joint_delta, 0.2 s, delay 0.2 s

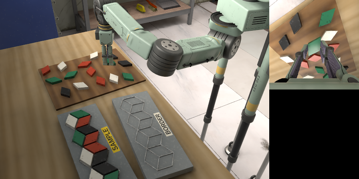R joints -35 102 78 105 76 98 122, 673 -157 85, 1 0 -100, 26 97 0, 37. Torso joints 571. Camera 785 835 712, -18 -76 -63, -97 23 0

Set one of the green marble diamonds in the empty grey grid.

R346521473564459501441463
